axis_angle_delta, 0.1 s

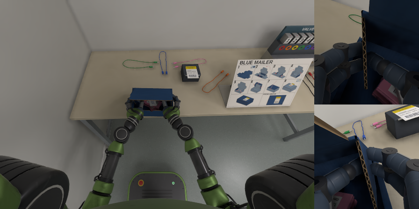R 555 -80 922, 98 -6 -18, -9 -98 -18, 0, tips 0 -6 142, 12 7 144, -12 10 145. L 547 130 919, 97 14 -18, 17 -97 18, 0, tips 0 6 142, 12 -10 145, -12 -8 144. Base. Head 0 58. Camera 98 1 1576, 53 0 -85, 0 -100 0

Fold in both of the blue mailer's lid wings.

right position: 0.1 -0.1 -0.6; rotation: -0.31 0.84 0.44 0.2; gripper: 0.0; thumb: 0.0 0.9 -0.4; index: 0.0 -1.1 -0.5; middle: 0.0 -1.5 -0.6
left position: 0.0 0.0 -0.2; rotation: 0.80 -0.40 -0.45 0.4; thumb: 0.0 -1.1 -0.6; index: 0.0 1.3 -0.5; middle: 0.0 1.1 -0.5
base: 0.0 0.0 0.0
head: -0.1 -0.1
